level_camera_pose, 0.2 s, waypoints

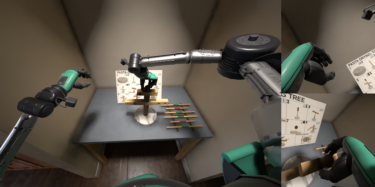R 42 359 455, 2 100 0, 68 -1 73, 45, tips 15 16 124, 24 77 126, 6 77 125, -10 40 65, -21 39 59. L -265 270 400, 20 63 75, -3 77 -63, 20, tips 15 -30 125, 21 -64 125, 4 -64 125, -12 -65 122, -28 -67 109. Base. Head -15 40. Camera 672, 0 67 74, 100 -1 0
R510590364502600500568499573045t500500500i500500500m500500500r500500500l500500500 L434568350520563575497577437020t500500500i500500500m500500500r500500500l500500500 B500500500 E500500

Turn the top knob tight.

R511590364502600500527499596046m500500499r500500501 Lt500501500i500499500
